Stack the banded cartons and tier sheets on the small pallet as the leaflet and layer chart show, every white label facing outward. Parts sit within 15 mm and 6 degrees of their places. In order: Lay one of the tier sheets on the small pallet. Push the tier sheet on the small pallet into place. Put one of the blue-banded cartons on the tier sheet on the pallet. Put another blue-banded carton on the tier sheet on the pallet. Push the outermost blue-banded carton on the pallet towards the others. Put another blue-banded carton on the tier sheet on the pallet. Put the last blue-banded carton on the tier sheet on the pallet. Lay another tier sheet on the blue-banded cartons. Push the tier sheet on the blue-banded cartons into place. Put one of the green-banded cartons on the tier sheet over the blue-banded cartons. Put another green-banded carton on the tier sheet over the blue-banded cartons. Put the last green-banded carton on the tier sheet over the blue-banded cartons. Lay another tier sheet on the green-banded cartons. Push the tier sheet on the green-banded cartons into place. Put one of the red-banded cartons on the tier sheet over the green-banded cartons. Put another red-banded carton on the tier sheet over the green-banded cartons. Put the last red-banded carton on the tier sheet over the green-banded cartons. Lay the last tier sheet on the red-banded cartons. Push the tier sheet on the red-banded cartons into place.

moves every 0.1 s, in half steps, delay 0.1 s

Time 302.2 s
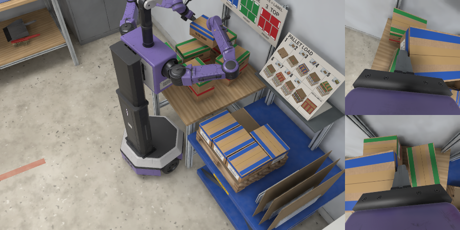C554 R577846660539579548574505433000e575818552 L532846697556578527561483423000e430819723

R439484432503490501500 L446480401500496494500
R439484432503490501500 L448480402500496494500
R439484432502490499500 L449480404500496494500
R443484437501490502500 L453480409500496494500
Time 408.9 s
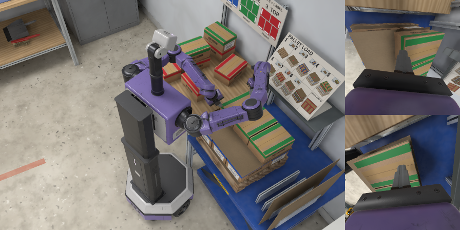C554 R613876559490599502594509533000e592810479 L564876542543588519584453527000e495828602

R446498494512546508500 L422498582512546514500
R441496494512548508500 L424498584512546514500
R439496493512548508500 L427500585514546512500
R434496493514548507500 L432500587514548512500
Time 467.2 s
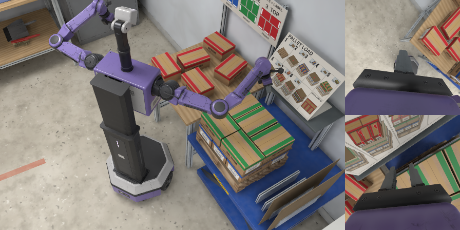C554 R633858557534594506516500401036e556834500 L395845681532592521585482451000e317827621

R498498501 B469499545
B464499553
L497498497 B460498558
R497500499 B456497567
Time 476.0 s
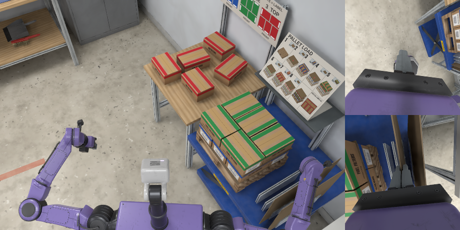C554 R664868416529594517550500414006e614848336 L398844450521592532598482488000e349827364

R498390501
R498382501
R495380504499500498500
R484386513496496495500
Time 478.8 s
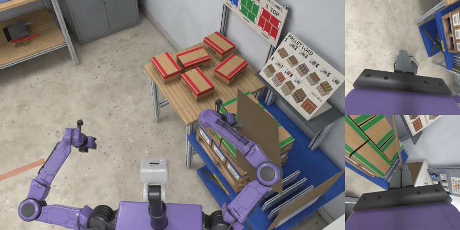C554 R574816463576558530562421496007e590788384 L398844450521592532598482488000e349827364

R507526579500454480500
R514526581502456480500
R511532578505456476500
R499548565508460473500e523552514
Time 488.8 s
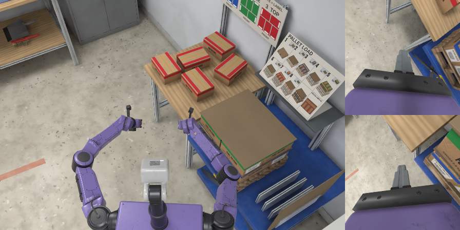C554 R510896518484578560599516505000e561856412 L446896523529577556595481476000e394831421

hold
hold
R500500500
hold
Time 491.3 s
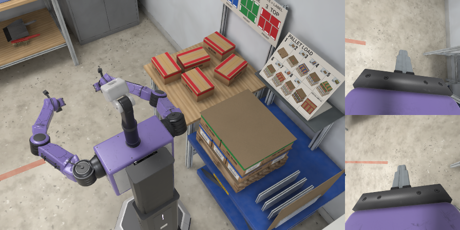C554 R358897593447576537573519565000e465856542 L307897560488577563589481540000e330832446

B551503545
B544502539
L503498501 B536502533
R504496498 B527501523
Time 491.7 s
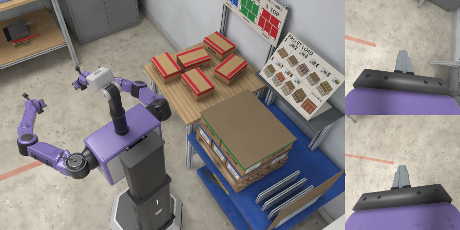C554 R331897596444577531566519573000e445856554 L283897557481577562585481550000e320832446

B519501516
R507496501 L507496501 B510501508
B505501502
B506501493
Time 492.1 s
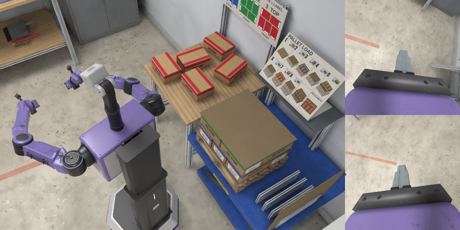C554 R321897597443576529563519575000e434857561 L275897556479576561583481553000e314832447

B512501483
B519500471
R500506506 L498504505 B526500459
L500502506 B532499449
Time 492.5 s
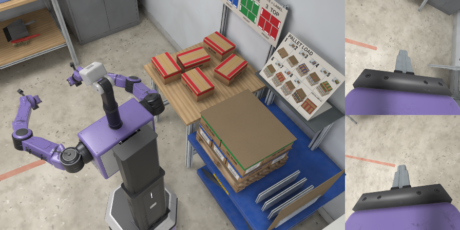C554 R326897609445576533568519571000e437857566 L277897571483576562586481548000e310832460

L502500506 B537498439
R503500503 L504500505500502500500 B542497430
B547497424
B552496420
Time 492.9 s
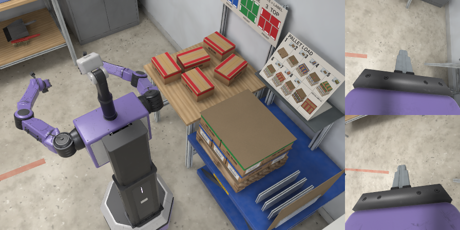C554 R345896639451576542579519558000e447857578 L291896610494576564593481531000e303832495

B555495415
B557495411
L505500502 B558495411
R504498500 L504498500 B559494411
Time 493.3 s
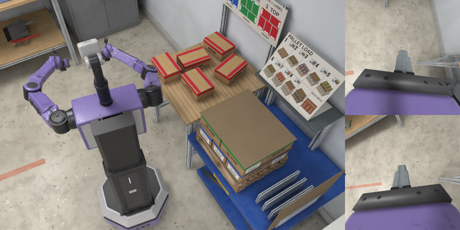C554 R374897670461576551589519541000e459857587 L315897653508576564597481511000e303832531

R502498499 B559494410
B559494412
B557495417
B555495421
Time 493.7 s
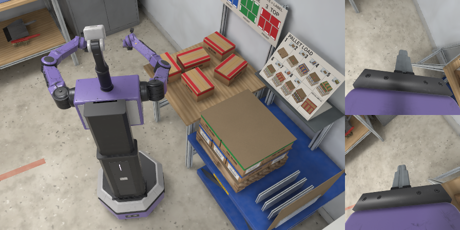C554 R423897701476576560597519514000e484857599 L361897701525576559597481484000e318832593

L499498498 B552495426
B548496431
L499498498 B543496439
R499498498 B538497447
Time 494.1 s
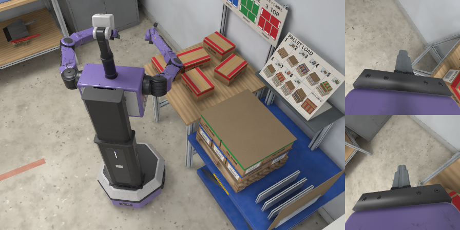C554 R462897714489576564598519494000e501857602 L402897728537577553592481465000e337832630

R497496497 B532497455
L497498497 B526498464
L497498497 B520498472
R496498500 B514498482
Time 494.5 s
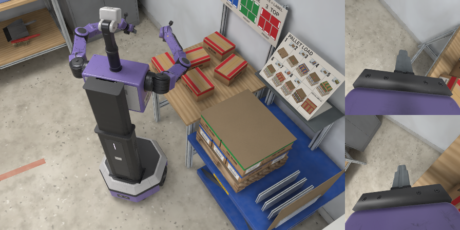C554 R485897719496576564597519483000e511857603 L427897738542577549587481454000e352832649

R496498500500500500500 L495498498 B507499490
L495496498
L495496498
hold
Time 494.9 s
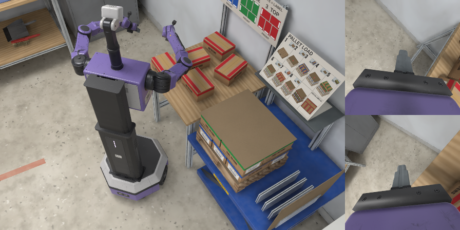C554 R487897719497576564596519482000e512856603 L429897740543576548586481453000e353832652

R500500500
hold
hold
hold
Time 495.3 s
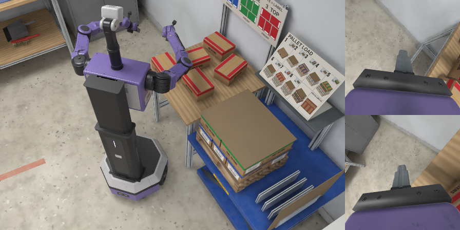C554 R488897719497576564596519481000e512856603 L430897740543576548586481453000e353832652

hold
hold
B500500500
B503500496
B510500485
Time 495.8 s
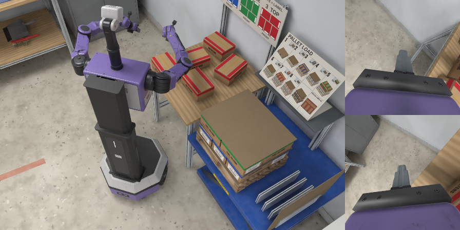C554 R488897719497576564596519481000e512856603 L430897740543576548586481453000e354832653

B519500471
R507504501 L508504503 B528499460
B535499450
R504504500 L505502502 B542498441
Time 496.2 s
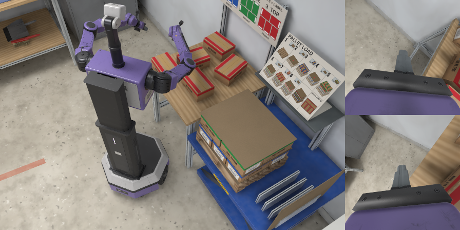C554 R509896718505576564594519471000e522856600 L453896745548576543580481444000e371832669

R502500499 L502500499 B546498432
R504500498 L504500498 B549497426
B550497423
B549497424
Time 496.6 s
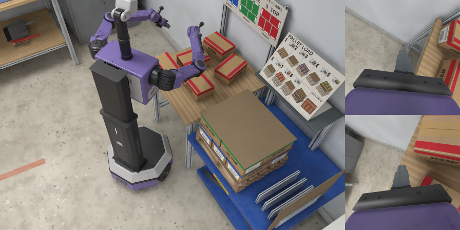C554 R550897714517576562586519453000e540856594 L501897751556576532568481429000e406832693

L501498497 B546497428
B541498435
B535498444
B528499456
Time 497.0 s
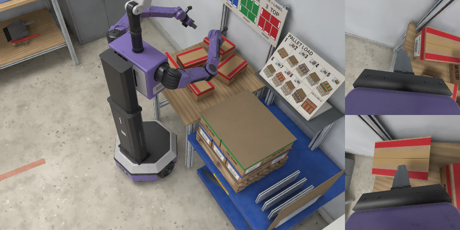C554 R588897700529577558575519437000e554857586 L548897747561577521552481417000e442832708

R496498500 L496496500 B520500469
B510500485
R493496505 L491498504
L492496501
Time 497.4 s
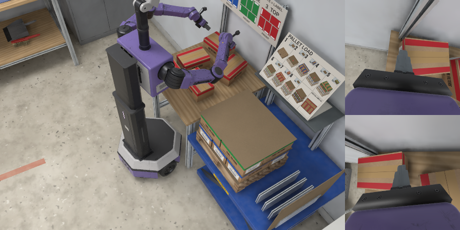C554 R602897694533577555570519432000e558857584 L565897743562577516546481413000e452832712

hold
hold
hold
hold
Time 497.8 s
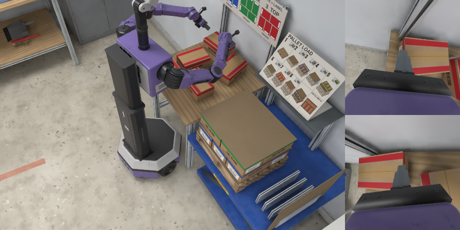C554 R601897694533576555570519431000e557856584 L564897743563576516546481413000e452832712

R497498499
hold
hold
hold
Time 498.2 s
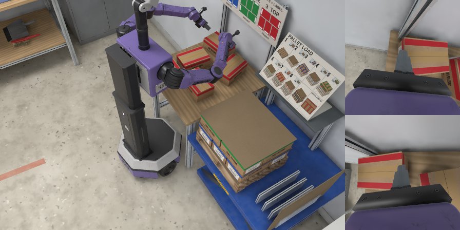C554 R601896694534576555570519431000e557856583 L564897743563576516546481413000e452832712

hold
hold
hold
Re510480498
Re517462495
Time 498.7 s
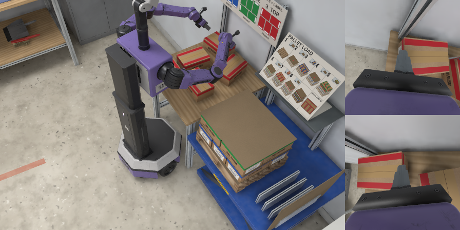C554 R601897694533576555570519431000e557856583 L564897743563576516546481413000e452832712

Re522448495
Re520442496
Re518440501
Re514438503
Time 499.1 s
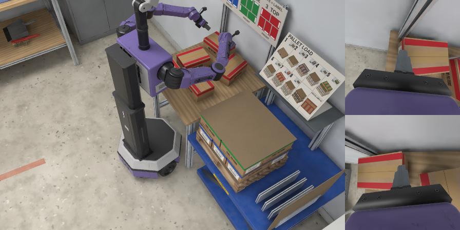C554 R601897694534576555570519431000e561847583 L564897743563576516546481413000e452832712

Re510440502
Re506440508
Re502438514
Re498442516
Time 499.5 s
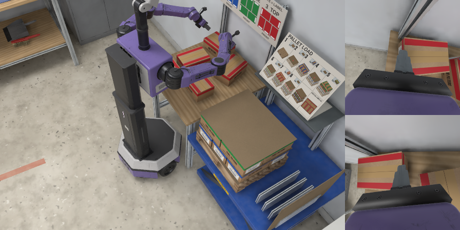C554 R601897694534576555570519431000e562837584 L564897743563576516546481413000e452832712

hold
hold
hold
hold
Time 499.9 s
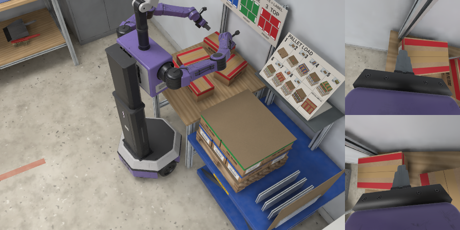C554 R601897694533576555570519431000e562832585 L564897743563576516546481413000e452832712

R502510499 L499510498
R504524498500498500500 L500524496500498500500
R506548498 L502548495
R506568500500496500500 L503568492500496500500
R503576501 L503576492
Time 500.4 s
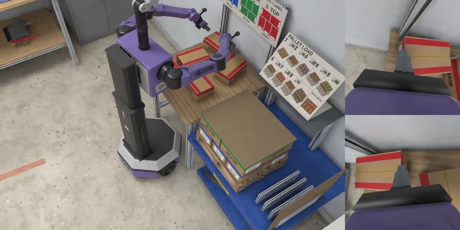C554 R602901693533576555571519432000e561836586 L564901742562576516546481414000e454835711

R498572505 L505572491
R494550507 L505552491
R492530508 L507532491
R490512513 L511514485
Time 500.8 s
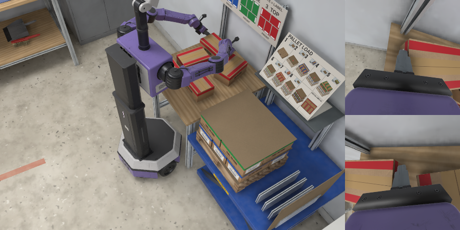C554 R601912694532577556571519433000e559842589 L565912741562576517547481414000e456840709

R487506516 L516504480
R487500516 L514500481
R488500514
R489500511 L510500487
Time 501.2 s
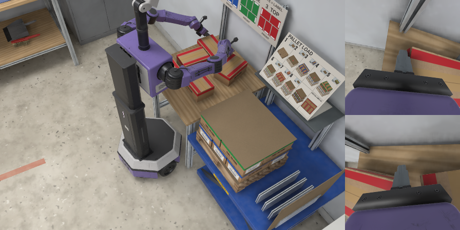C554 R601913696533577555571519432000e558842590 L566913740562576518548481414000e457840708

hold
hold
R488490507 L507490486
R486478504 L504478483
R480452500 L498452479
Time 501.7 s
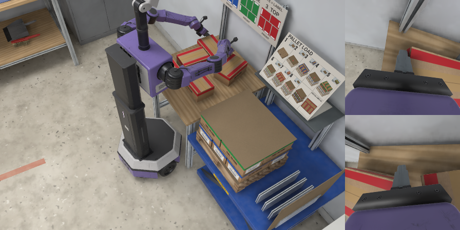C554 R600913696533577555571518432000e558842590 L566913739562577518548482414000e457839709

R474428494 L490426476
R468402490 L483400470
R463390485 L480388467
R463382483 L479378465
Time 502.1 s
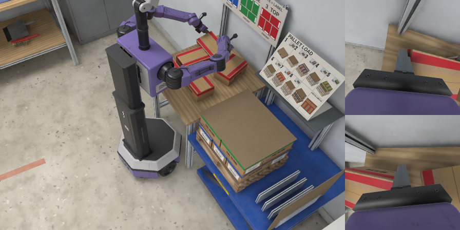C554 R598899693533576556571518432000e562832584 L563900737562576518548482414000e451830713

R461380484 L479376465
R463378483 L477376466
R463378483 L477376466
R463378483 L477378466
